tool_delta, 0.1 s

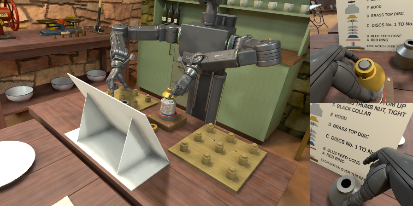R -125 438 962, 42 85 -33, -61 0 -79, 58, tips 13 -9 104, 12 87 104, 6 36 62, -8 33 55, -18 33 50. L 108 437 976, -52 85 11, 21 0 98, 44, tips 13 -1 105, 13 -78 106, 5 -37 53, -8 -36 47, -18 -35 43. Base. Camera 1346, 3 45 89, 100 -8 0

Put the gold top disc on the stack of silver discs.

Rt500500500i500499500m500500500r500500499l500500500 L490500517500500500485t501484500i501516501m500500500r500501500l501501501 B500500500
